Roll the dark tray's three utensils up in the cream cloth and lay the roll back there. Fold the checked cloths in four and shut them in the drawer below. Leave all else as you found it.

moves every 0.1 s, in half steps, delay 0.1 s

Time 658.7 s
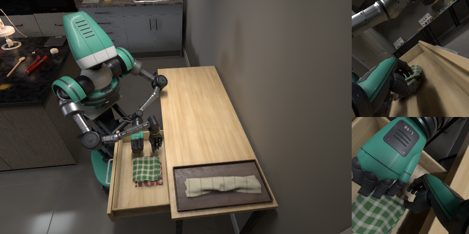C545 R463759445503585447495553585026t515526624i521567625m504568625r488568621l472570609e389713424 L437759444503588453494548588026t515474624i521433625m504433625r487432622l473430609e468721565

R495470510513502502500 L494472511513502499500
R495468507511502500500 L494468508513502499500
R496468504511502500500 L494468508513502502500
R496466501511502500500 L495468507511504500500
R499468499510504499500 L496468504510504499500
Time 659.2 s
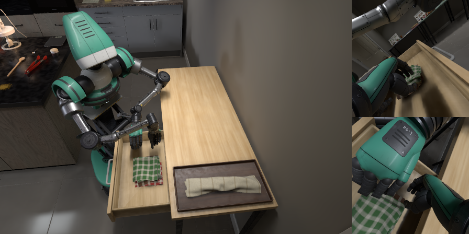C545 R462752448502589455496545589026t515526624i521567625m504568625r488568621l472570609e388712423 L435752446502592461495539592026t515474624i521433625m504433625r487432622l473430609e473712563

R499468499508504500500 L496468504510504499500
R499470499508504500500 L496468504508504500500
R499468499508504500500 L497468503508504500500
R499470499508504500500 L497468503508504500500
R499468499508504500500e500486492 L497468503510504499500
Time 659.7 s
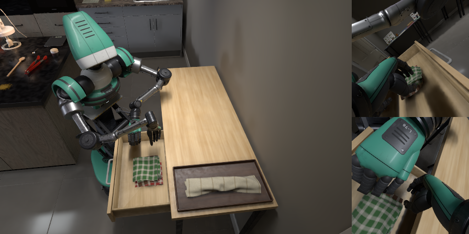C545 R461743448500593463499537593026t515526624i521567625m504568625r488568621l472570609e388710422 L434743448501595469498531595026t515474624i521433625m504433625r487432622l473430609e476704560

R499468499508504500500 L497468503510504499500
R499468499508504500500 L499468501508504500500
R499470499508502500500 L500468500508502500500e508464488
R500474500508502500500 L500474500508502500500
R500480500e499486493 L500482500
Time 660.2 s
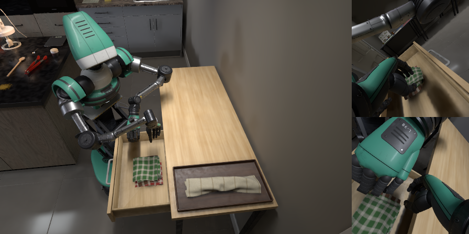C545 R461735447499596471501529596026t515526624i521567625m504568625r488568621l472570609e388707420 L434735448500597477501523597026t515474624i521433625m504433625r487432622l473430609e479696556

R500490500 L500490500
hold
R500500500
hold
R499498496501502499500t500497500i500504500m500503500r500504500l500504500 L501500501t500503500i500497500m500497500r500497500l500497500
R498494480504508499500t500493500i500507500m500507500r500507500l500507500 L507494510503498500500t500509500i500491500m500491500r500491500l500491500
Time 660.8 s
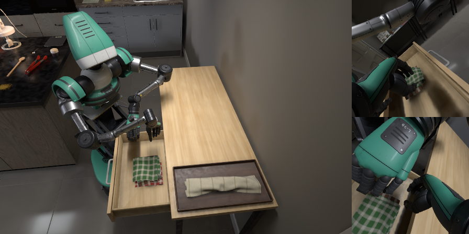C545 R461734447499596472502528596026t515526624i521567625m504568625r488568621l472570609e388705420 L434733448499598478501522598026t515474624i521433625m504433625r487432622l473430609e479694555

R496490460506514497500 L515488519504496499500t500514500i500486500m500486500r500486500l500486500
R491484437510520496500 L526480531504492499500t500517500i500483500m500485500r500484500l500483500
R488480422513524496500 L532478538506490500500t500518500i500482500m500483500r500482500l500487499
R482480416513528496500 L536476543507490502500t500519500i500484500m500482500r500483500l500488497
R481482420513528496500 L536476543508490500500t501517500i500483499m500481500r500483499l500487494
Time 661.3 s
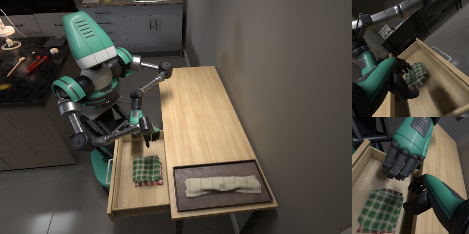C545 R460730434498598480518520596040t515519624i521574625m504575625r488575621l472577609e383705416 L439730456500598482496518598068t515495624i521411626m504412626r487411622l472410609e480691561

R478484425514528495500 L536476543507490499500t501515499i500486499m500485500r500485499l500489495
R476486432514528495500 L536478543507490499500l500493496e503474541
R473490441512530495500 L539478543508488500500t500504499l499494497
R471492454512530495500 L541478541508488500500
R470494468513528496500 L541480541506490500500
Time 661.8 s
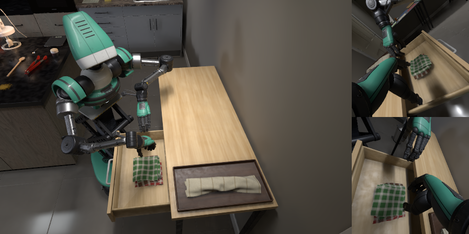C545 R454727416499600493543507590040t515519624i521574625m504575625r488575621l472577609e372704410 L449724467502599488486512598096t515512623i521396625m504394626r487393621l473399604e481685573

R467496479513528496500 L542482543506490500500
R465498489510528493500 L542484543506486500500
R462500497507528493500e424506491 L542482543503484500500
R458502498506528492500 L542484543503484500500
R453504500506528492500 L545484543503484500500
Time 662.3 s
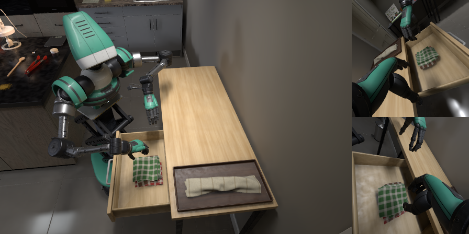C545 R446726413503600502562497578040t515519624i521574625m504575625r488575621l472577609e356707408 L459720477502600492476508597096t515512623i521396625m504394626r487393621l472395602e479682585

R449506501506526492500 L545484543503484500500
R445508502506526492500 L545484543500484500500e482484549
R441510500506528492500 L546484542500484500500
R438512500506528492500 L546486542503484500500
R441510500505524493500e396392511 L542488537503486500500
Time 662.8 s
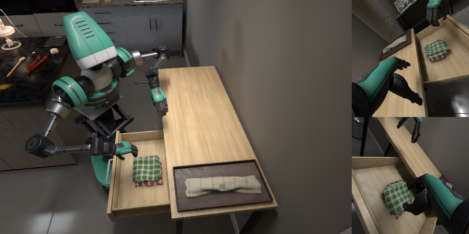C545 R433728412511599505579488560040t515519624i521574625m504575625r488575621l472577609e331703408 L470716489503600493462508592096t515512623i521396625m504394626r487393621l472395602e475679598

R446510503506518495500 L538490533501488501500
R447512505506518495500e444302522 L538490533500488500500
R440518503506524495500e459324538 L542492537503486500500
R427518494505530493500e452380555 L548490540503484500500
R418520497505530493500e441440560 L551488540500484500500
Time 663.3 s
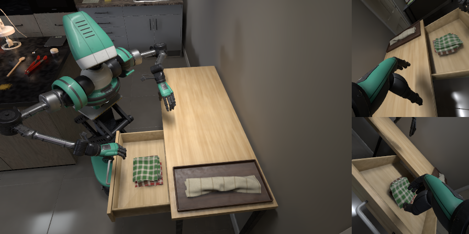C545 R417732413519598507589480540040t515519624i521574625m504575625r488575621l472577609e312665413 L482713500503600495450506586096t515512623i521396625m504394626r487393621l472395602e470678607

R421520500505528493500e438476560 L547488539500486500500
R438518500505522493500e447496549 L537490531501488499500
R457516501504514496500e465504533 L527496521503492500500
R480508502e484504515
R493504501 L506500503
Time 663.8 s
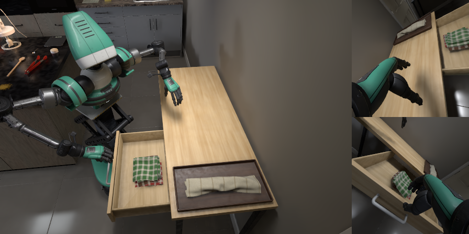C545 R402736413526596506594473522040t515519624i521574625m504575625r488575621l472577609e298657426 L491711507503600496442505581096t515512623i521396625m504394626r487393621l472395602e466677613

hold
hold
hold
Re494514503
Re491526502
Re487532504
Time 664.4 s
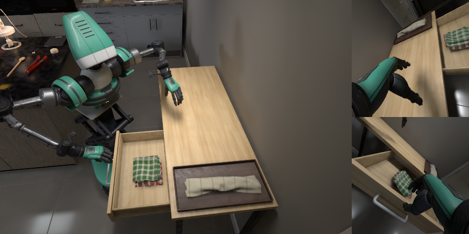C545 R401736413525597506594474522040t515519624i521574625m504575625r488575621l472577609e297658426 L492711508503600496441505581096t515512623i521396625m504394626r487393621l472395602e466677613

Re487530504
Re486532505
Re488532505
Rt500501500m500499500l500499500e488532505
R497506500497502500500t500505500i500496500m500495500r500495500l500495500
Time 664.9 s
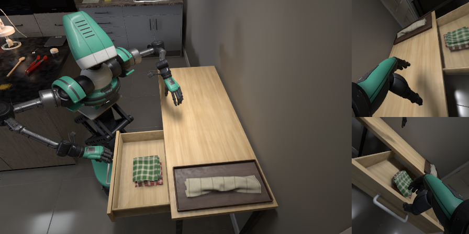C545 R401736413526596506594474522040t515519624i521574625m504575625r488575621l472577609e293666427 L491711508503600496441505581096t515512623i521396625m504394626r487393621l472395602e466677613

R492512497490504498500e490512512
R483524496486506497500i500496500e485506519
R480532496480510494500t500503500i500499500
R479538498476512495500t501509498i499496499m500498499
R480538499475512493500t500501500i500499500m500499500
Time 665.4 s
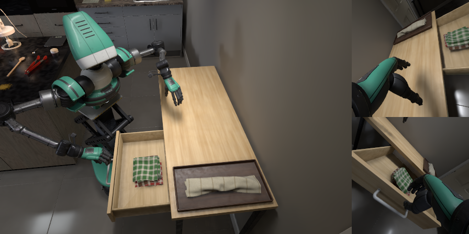C545 R399741411528596496594473520031t515524624i521570625m504570625r488570621l472572609e290669431 L492711508503600496441505581096t515512623i521396625m504394626r487393621l472395602e466677613

R484536501475512493500t500505499i500497500m500498500
R489538502476512495500t499495501i500501501m500501501
R491538505479510492500
R494536505482510487500m500501500
R497534506485512481500
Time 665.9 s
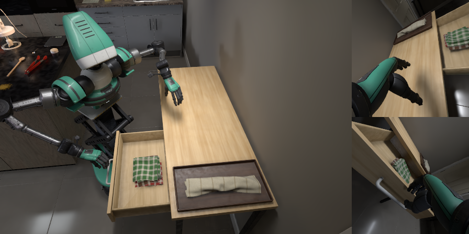C545 R395750411531592475595472516026t515527624i521568625m504569625r488570621l472572609e290666432 L491711508503600496441505581096t515512623i521396625m504394626r487393621l472395602e466677613

R498536510488512478500e491548505
R499536514488510478500e509528483
R501536518488510478500e527514461
R499532517491508481500e533510456
R499524514494506484500e528512463
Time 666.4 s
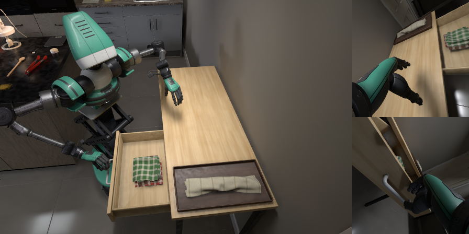C545 R395759413545579459589455511030t515524624i521569626m504569625r488570621l472572609e290675430 L491711508503600496441505581096t515512623i521396625m504394626r487393621l472395602e466678613

R500512508495504491500e521508475
R500504503
hold
hold
hold
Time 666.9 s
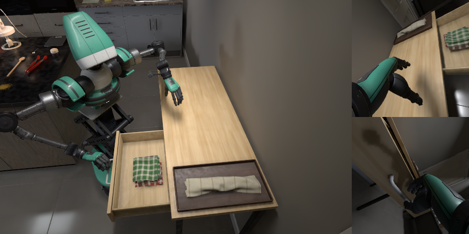C545 R395763415549574455586449510030t515524624i521569626m504569625r488570621l472572609e294676425 L492711508503600496441505581096t515512623i521396625m504394626r487393621l472395602e466678613

R501502499
R503506497
R506508495
R506508495e516500482
R507508496e515502484
R506510497501500499500e515508486
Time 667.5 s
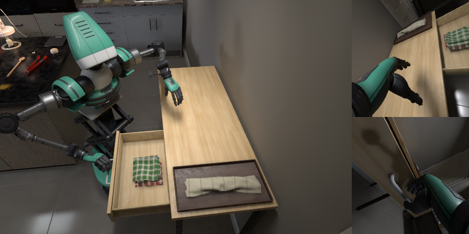C545 R396764414550574455585449510030t515524624i521569626m504569625r488570621l472572609e296677423 L492711508503600496441505581096t515512623i521396625m504394626r487393621l472395602e466678613

R506508495e513506488
R506506495
R506508495
R506508495
R506508495
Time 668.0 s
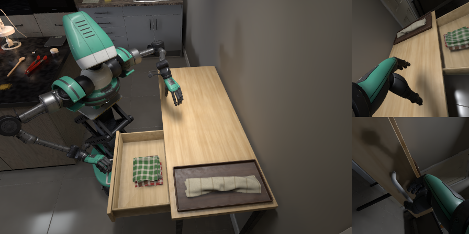C545 R398766413550574456585449510030t515524624i521569626m504569625r488570621l472572609e300678420 L492711508503600496441505581096t515512623i521396625m504394626r487393621l472395602e466677613

R506508495500502500500
R504508496
R504506499
hold
Rm501503501
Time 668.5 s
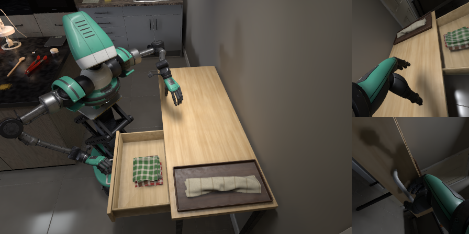C545 R399768412550574455585448509029t515524624i521569626m504568625r488570621l472572609e302680418 L491711508503600496441505581096t515512623i521396625m504394626r487393621l472395602e466677613

hold
Rt500502500i500497500m501500501r500498500l500498500
Rt500505500i500495500m500496500r500496500l500495500
Ri500494500r500496500l500495500
Rt500504500i500494500m500495500r500496500l500495500
Rt500504500i500494500m500495500r500496500l500495500
Rt500504500i500494500r500496500l500495500
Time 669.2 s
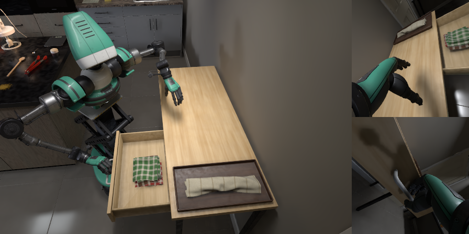C545 R400769412550574455585448509019t515529624i521563626m504563625r488566621l472567609e302680418 L492711508503600496441505581096t515512623i521396625m504394626r487393621l472395602e466677613

Rt500504500i500494500m500495500r500496500l500495500
Rt500504500i500494500m500495500r500496500l500495500
Rt500504500i500494500m500495500r500496500l500495500
Rt500499500i500495500m500495500r500496500l500495500
Rt500504499i500497499m500499500r500494500l500494500
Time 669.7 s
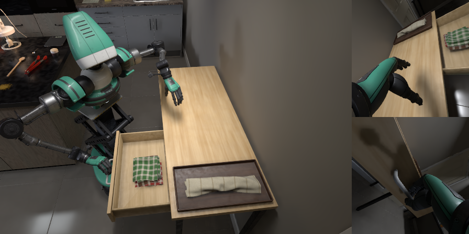C545 R400769412550574455585449509007t515533625i521554626m504556625r488559621l472559609e302680418 L492711508503600496441505581096t515512623i521396625m504394626r487393621l472395602e466677613

Rt501515495i500492496m500497498r500491500l501494500
Rt503525490i499487493m500495496
Rt504531486i499485492m500492496
Rt504531485i498486492r501496498l500499500
Rt503530486i497487494m501491496r501494497l500498500
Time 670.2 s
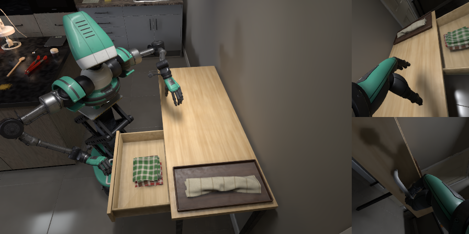C545 R400769411550574455585449509001t516536624i522549624m504555625r487552622l473552609e302680418 L492711508503600496441505581096t515512623i521396625m504394626r487393621l472395602e466677613

Ri494490495
Rr501495497
Ri494489494
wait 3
R504496502i496487494r500497499
R514496501
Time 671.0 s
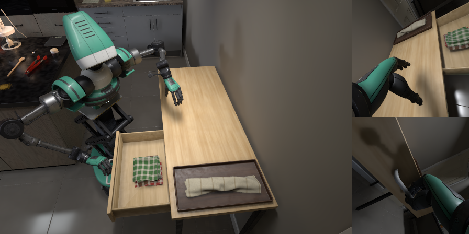C545 R400769411550574455585449509000t515537623i523548624m504555625r488553621l473550609e302680417 L492711508503600496441505581096t515512623i521396625m504394626r487393621l472395602e466677613

R530496503
R545494505i495490495
R558492507i496493496
R563488507t504530486m500498499r501497499
R563488507
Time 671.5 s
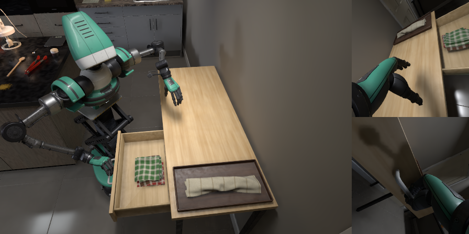C545 R405770412549575455585449509000t515536623i523543622m505549622r487552621l473550609e307683414 L491711507503600497441505581096t515512623i521396625m504394626r487393621l472395602e466678613

R563488507i498492495
R563488507
R562486505i499491495
R562486505
R562486505
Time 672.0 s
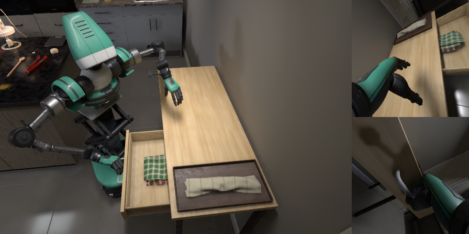C545 R418770414549575456585449509000t514536623i518545622m504549622r488552621l473550609e317687409 L491711508503600496441505581096t515512623i521396625m504394626r487393621l472395602e466677613

R563486507
R563488507i498492496
R563486507
R562486505
R562486505i500490495
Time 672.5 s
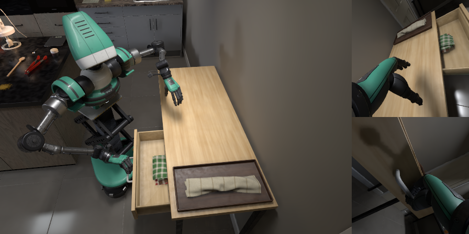C545 R430770415549575456585449509000t514536623i520544622m504549622r488552622l473550609e328691405 L491711508503600496441505581096t515512623i521396625m504394626r487393621l472395602e466677613

R562486505
R563486507
R563486507
R565486505
R562486505
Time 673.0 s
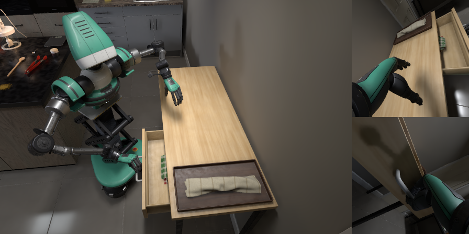C545 R443770416549575456585449509000t513536623i519545623m504549622r488552621l473550609e339695404 L491711508503600496441505581096t515512623i521396625m504394626r487393621l472395602e466677613

R562486505
R562486505
R562486505
R562486505
R562486505
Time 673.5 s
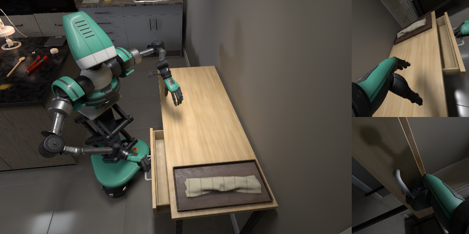C545 R457770418549575456585449509000t513536623i519545623m504548622r488552621l473550609e350697404 L491711508503600496441505581096t515512623i521396625m504394626r487393621l472395602e466677613

R563486507
R559486505
R548484505
R532486503
R521486502
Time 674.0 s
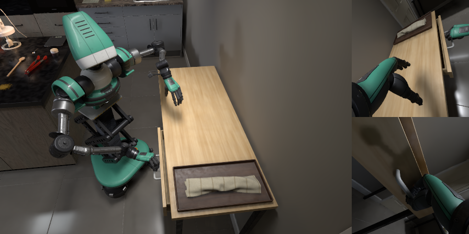C545 R469770419549575456585449509000t513536623i519545623m504548622r488552622l473550609e361700406 L491711508503600496441505581096t515512623i521396625m504394626r487393621l472395602e466677613

hold
hold
hold
R513486502
R517484501
R521484502
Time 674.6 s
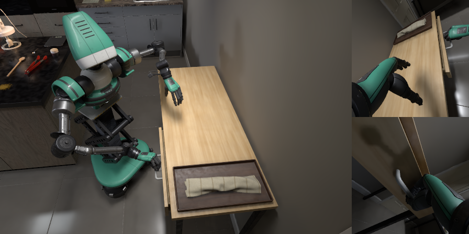C545 R470770419549575456585449509000t513536623i519545623m504548622r488552622l473550609e362700406 L491711508503600496441505581096t515512623i521396625m504394626r487393621l472395602e466677613

R524484502
R524484502
R524484502
R524484502
R524484502
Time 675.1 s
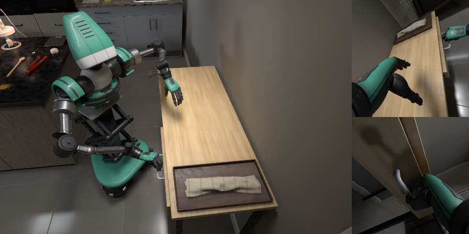C545 R473770419549575456585449509000t513536623i519545623m504548622r488552621l473550609e364700407 L491711508503600496441505581096t515512623i521396625m504394626r487393621l472395602e466677613

R524484502
R524484502
R524482502
R524482502
R521482502499500499500r500496498
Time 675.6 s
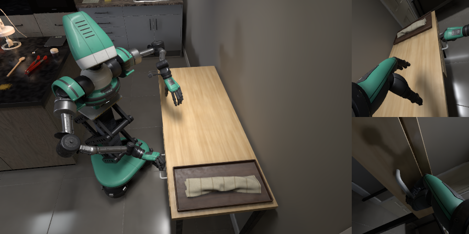C545 R477770420549575456585449509000t513536623i519545623m504548622r488552622l473550609e367701407 L491711508503600496441505581096t515512623i521396625m504394626r487393621l472395602e466677613

R521482502
R518482502
R521482502
R527482502
R530482503
